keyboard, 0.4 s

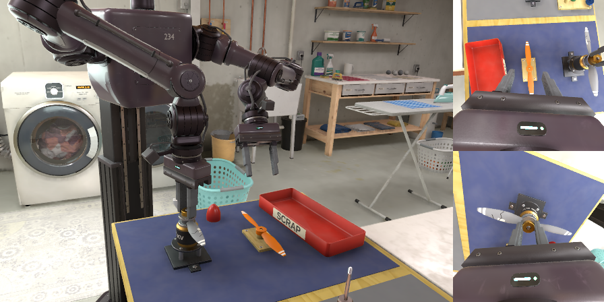R -78 382 735, 0 100 0, -70 0 72, 24. L 100 331 854, 13 84 -53, -97 0 -24, 58. Camera 1366, 1 31 95, 100 -3 0

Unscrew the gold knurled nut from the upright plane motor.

R> r1 q47 x24
